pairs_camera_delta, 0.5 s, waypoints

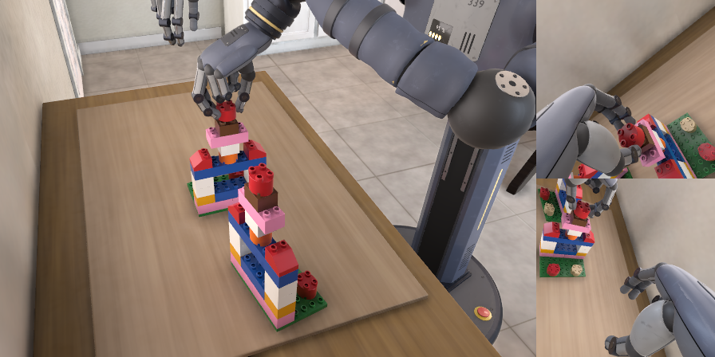R -158 -280 878, -1 79 61, -30 58 -75, 60, tips 15 9 124, 24 84 125, 7 84 126, -9 40 66, -21 39 60. L -68 -114 732, -2 80 60, 94 -18 28, 24, tips 15 -25 124, 24 -64 125, 5 -64 125, -10 -43 56, -22 -42 51. Base. Camera 576, 1 -79 -62

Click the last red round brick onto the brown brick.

R: position x=+0 y=+0 z=+0 grip=-1 thumb thumb_x=+0 thumb_y=+0 thumb_z=+0 index index_x=+0 index_y=+0 index_z=+0 middle middle_x=+0 middle_y=+0 middle_z=+0 ring ring_x=+0 ring_y=+0 ring_z=+0 little little_x=+0 little_y=+0 little_z=+0 | L: position x=+0 y=+11 z=+9 rotation rx=+0.0 ry=+0.0 rz=+0.0 grip=-16 thumb thumb_x=+3 thumb_y=-28 thumb_z=-9 index index_x=-2 index_y=+15 index_z=-5 middle middle_x=+0 middle_y=+12 middle_z=-5 ring ring_x=-1 ring_y=+1 ring_z=+0 little little_x=+0 little_y=+0 little_z=+0 | base forward=+0 left=+0 turn_left=+0.0
